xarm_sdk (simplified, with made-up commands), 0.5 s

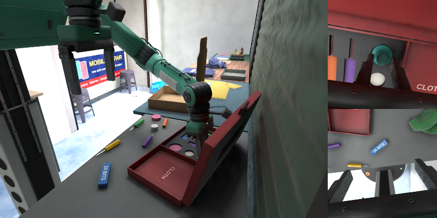R 420 -68 336, 0 0 -100, 0 -100 0, 110. L 657 148 51, 17 -5 -98, -29 -96 -1, 29. Base. Camera 723 -402 448, -33 85 -40, 93 36 -1
right.set_servo_cartesian([419.6, -68.2, 336.0, 180.0, 0.0, 0.0])
right.set_gripper_position(850)
left.set_servo_cartesian([656.9, 148.0, 51.0, -179.6, -10.1, -17.2])
left.set_gripper_position(228)
base.move(0.0, 0.0, 0.0)

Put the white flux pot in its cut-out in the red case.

right.set_servo_cartesian([419.3, -68.0, 336.1, 180.0, 0.0, 0.0])
left.set_servo_cartesian([585.6, 184.9, 98.2, -179.7, -7.5, -15.4])
left.set_gripper_position(514)
